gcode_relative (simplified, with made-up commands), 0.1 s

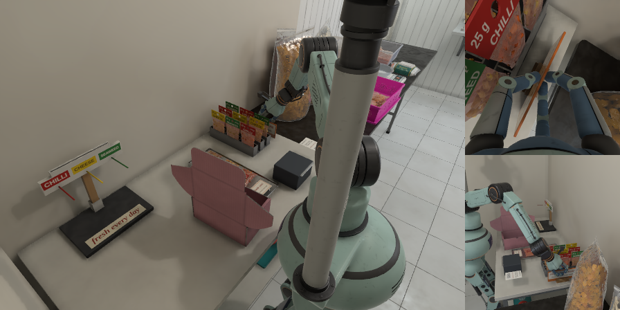R 527 -454 70, 56 10 -82, 0 -99 -11, 8, tips 0 -12 147, 10 6 147, -10 6 147. Base. Camera -147 589 837, 49 -61 -62, -77 -64 1

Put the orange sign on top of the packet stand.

G91 G1 X0.0 Y0.0 Z0.0 A0.0 B0.0 C0.0 S1.7
M100 (thumb) 0.0 -1.7 0.2
M100 (index) -1.0 -1.0 0.1
